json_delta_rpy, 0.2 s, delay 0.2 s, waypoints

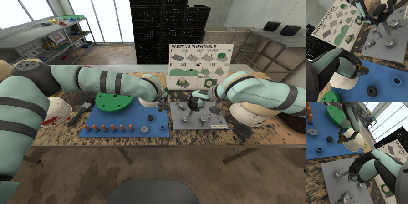R 446 -187 1001, 0 1 -100, 85 52 0, 25, tips 12 19 104, 21 57 106, 5 57 105. L 481 -45 969, -1 1 -100, -85 52 1, 13, tips 13 -25 105, 20 -50 106, 5 -53 105. Base. Head 0 40. Camera 146 -2 1363, 67 0 -74, 0 -100 0

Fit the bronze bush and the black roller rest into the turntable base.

{"right": {"position": {"x": 33.1, "y": -115.4, "z": 6.4}, "rotation": {"roll": -0.3, "pitch": -0.1, "yaw": -0.3}, "grip": 0.14, "thumb": {"thumb_x": 1.3, "thumb_y": 14.1, "thumb_z": -3.5}, "index": {"index_x": -1.5, "index_y": -8.0, "index_z": -2.0}, "middle": {"middle_x": -0.1, "middle_y": -6.5, "middle_z": -2.2}}, "left": {"position": {"x": 11.8, "y": -107.6, "z": 19.9}, "rotation": {"roll": -0.4, "pitch": -0.1, "yaw": 0.5}, "grip": 0.00, "thumb": {"thumb_x": 1.0, "thumb_y": -13.2, "thumb_z": -4.0}, "index": {"index_x": -1.3, "index_y": 6.6, "index_z": -2.1}, "middle": {"middle_x": 0.0, "middle_y": 6.0, "middle_z": -2.3}}, "head": {"pan": -0.1, "tilt": 0.0}}
